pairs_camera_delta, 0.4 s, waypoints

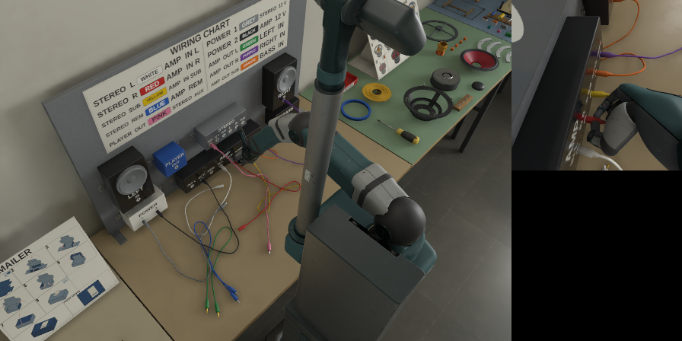R -92 -31 1691, -77 31 55, 60 6 80, 0, tips 16 34 107, 18 54 110, 6 45 63. Base. Camera 1326, 0 -64 -77

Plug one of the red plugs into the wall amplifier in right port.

position x=-10 y=-7 z=+3 rotation rx=+0.8 ry=-0.6 rz=-0.9 grip=-1 thumb thumb_x=+5 thumb_y=+22 thumb_z=-14 index index_x=+5 index_y=-21 index_z=-17 middle middle_x=+0 middle_y=+0 middle_z=+0 | base forward=+0 left=+0 turn_left=+0.1
